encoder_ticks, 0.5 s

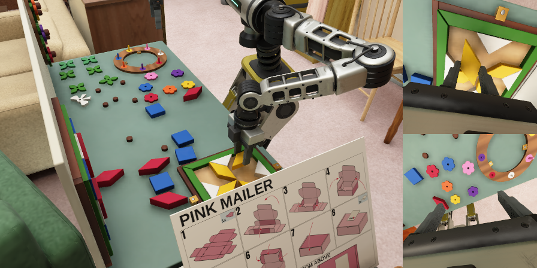R joints 101 51 -81 119 -75 102 -109, 359 -180 251, 0 0 -100, 0 -100 0, 110. L joints 84 113 -102 129 -100 74 29, 224 437 73, 1 0 -100, -19 98 -1, 38. Torso joints 401. Base. Camera 516 1053 731, -20 -73 -65, -96 26 0
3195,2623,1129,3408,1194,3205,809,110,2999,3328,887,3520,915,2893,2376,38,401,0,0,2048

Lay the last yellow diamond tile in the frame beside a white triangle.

3196,2623,1130,3407,1194,3206,809,110,2980,3361,870,3502,902,2862,2334,0,401,0,0,2048
